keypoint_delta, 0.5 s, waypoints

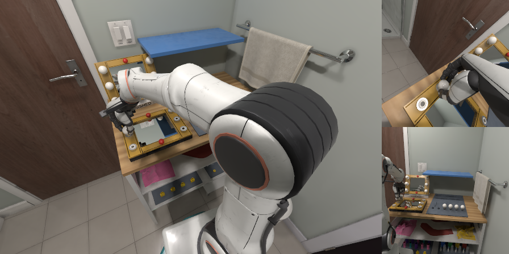R -287 495 483, 0 100 -2, -78 1 62, 29, tips 21 42 176, 34 91 177, 9 92 177, -14 59 80, -31 59 73. Base. Head -20 45. Camera 584, 0 71 71, 100 0 0

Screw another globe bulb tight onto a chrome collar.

R498500499478500502525499503t502520494i498491497m500492497r499502499l500500500 B500500500 E500500
